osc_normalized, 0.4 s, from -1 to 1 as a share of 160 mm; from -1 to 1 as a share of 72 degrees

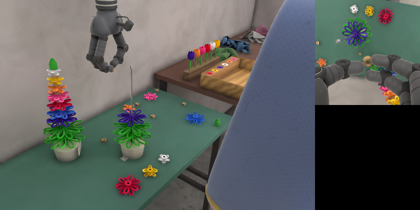R 595 152 349, 0 0 -100, -31 95 0, 5, tips 0 -16 159, 15 16 160, -15 7 159. Camera -119 553 674, 67 -56 -49, -63 -78 3

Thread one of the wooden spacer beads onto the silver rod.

[-0.085, -0.328, 0.187, 0.000, 0.000, 0.000, 1.00, 0.000, 0.000, 0.000, 0.000, 0.000, 0.000, 0.000, 0.000, 0.000]
